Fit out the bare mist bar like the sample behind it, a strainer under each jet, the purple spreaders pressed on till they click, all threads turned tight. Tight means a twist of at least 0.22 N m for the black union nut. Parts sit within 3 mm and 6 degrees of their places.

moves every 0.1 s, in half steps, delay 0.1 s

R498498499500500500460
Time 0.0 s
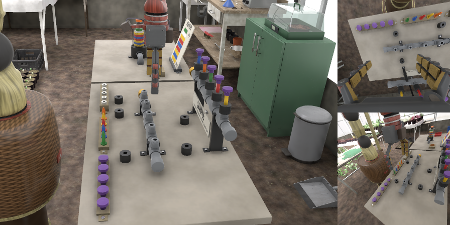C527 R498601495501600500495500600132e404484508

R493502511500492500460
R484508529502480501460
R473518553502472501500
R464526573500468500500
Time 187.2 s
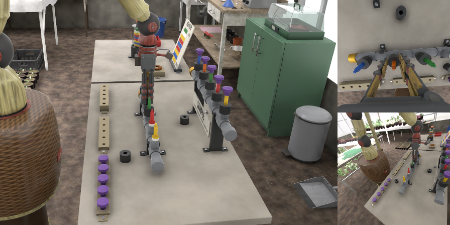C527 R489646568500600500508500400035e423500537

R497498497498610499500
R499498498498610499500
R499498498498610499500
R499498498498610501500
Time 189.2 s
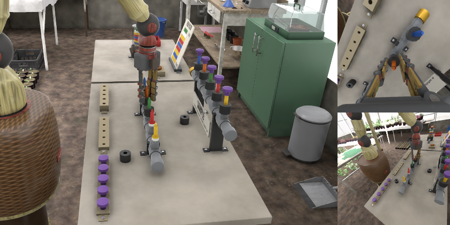C527 R488646568500600501577499564035e423500537

R501496496498612501500
R499496496498610501500
R499496496498610501500
R499496496498610501511
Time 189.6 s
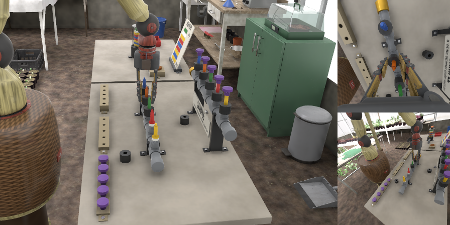C527 R489646569501600501599500487035e423500537

R499496496498610501500
R499496496498604501500
R499496496498566499500
R498496499500524500500
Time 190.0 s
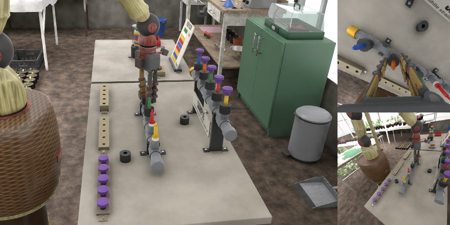C527 R489646568500600500562500422042e423500537

hold
hold
hold
hold
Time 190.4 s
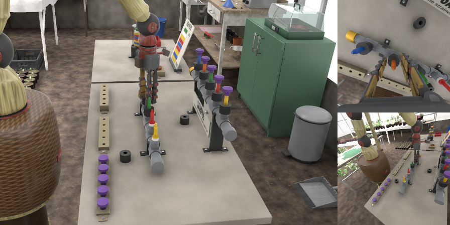C527 R489646568500600500559500419046e423500537

R499498498500454500500
R499498498500408500500
R499496498500388500500
R499496498502388501500
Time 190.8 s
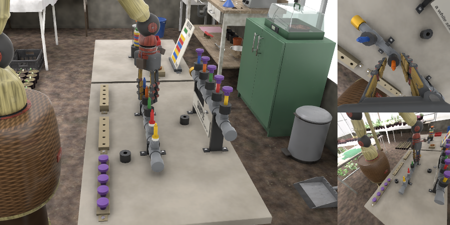C527 R489646568500600500587500452046e423501537

R499496498502388501500
R499496498502388501500
R497496497502388501500
R497496497502388501500
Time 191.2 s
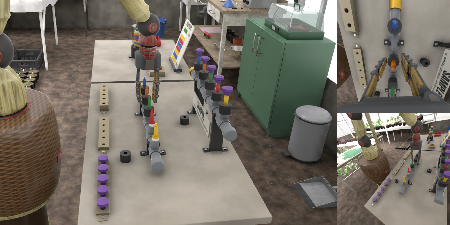C527 R489646568500600500595500532046e423500537

R499498498501388498500
R498498499501388498500
R498496499502388501500
R499496498502388501500
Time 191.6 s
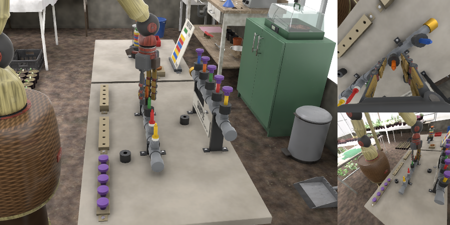C527 R489646568500600500540500592046e423500537

R499496498500388500500
R497498497500392500482
R499496498500410500500
R499496498500432500500
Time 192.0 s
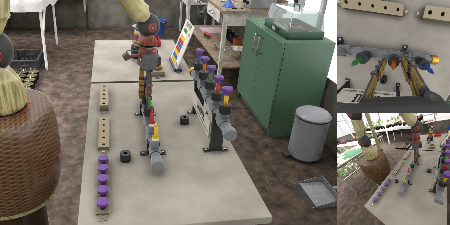C527 R489646568500600500462500592046e423501537

R499496498500462500500
hold
hold
hold
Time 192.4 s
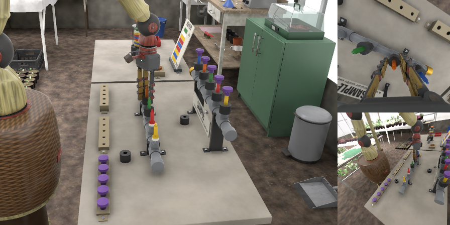C527 R489646568500600500441500581036e423501537

hold
hold
R499496498500546500490
R499496498500592500500
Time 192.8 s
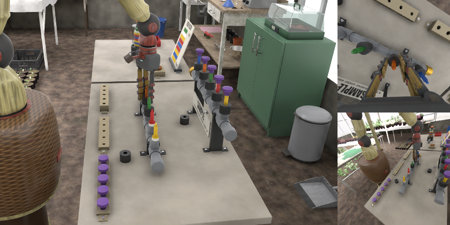C527 R489646568500600500444500583035e423501537

R499496498500612500500
R499496498498612499500
R499496498498612499500
R499496498498610499500
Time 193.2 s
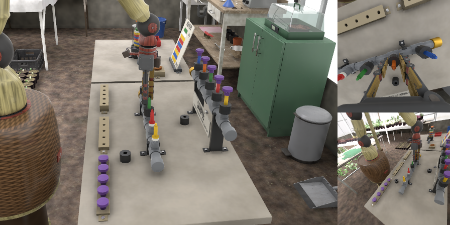C527 R489646568500600501522500598035e423501537

R499496498498594499500
R501496498498574499500
R501496498498558499500
R501496498498550499500
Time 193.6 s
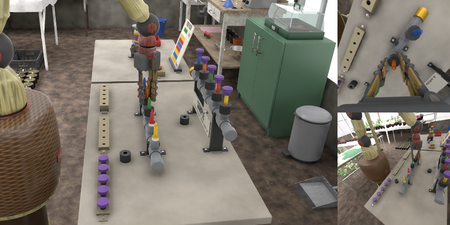C527 R489646568500600501576499565035e423500537

R501496498498548499500
R501496498498548501500
R501496498498546501500
R501498498498546501500
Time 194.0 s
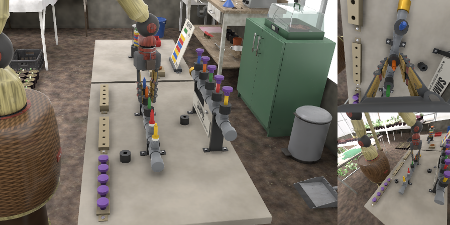C527 R488646568500600501594499534035e423500537

R501498498498546501500
R501498498498546501500
R499496498500494500500
hold
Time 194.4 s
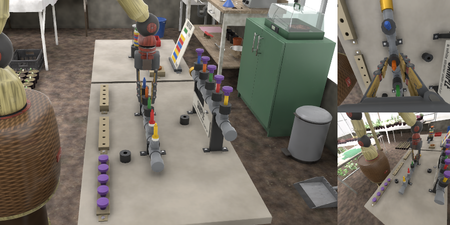C527 R488646568500600500600500505035e423501537

hold
hold
hold
R499498498500516500500
R499498498500532500500
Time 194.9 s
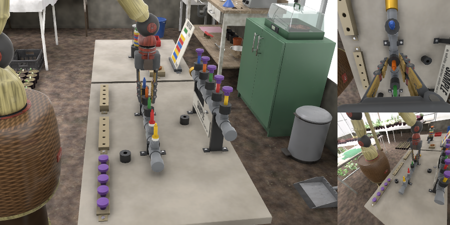C527 R488646568500600501599500515035e423500537

R499498498500526500500
hold
hold
R499498496500502500517
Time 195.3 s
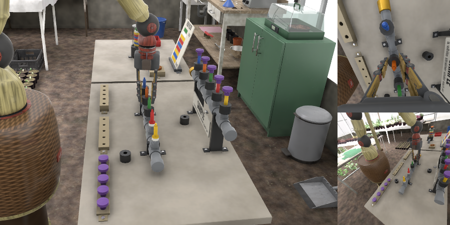C527 R488646569500600501600500500035e423500537

hold
hold
hold
hold
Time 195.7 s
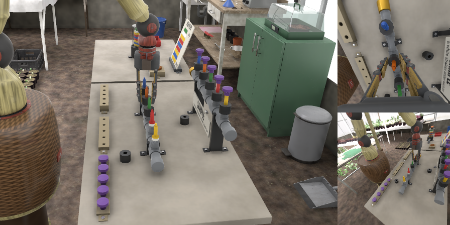C527 R489646568500600501600500500039e423500537

R496496499
hold
hold
hold
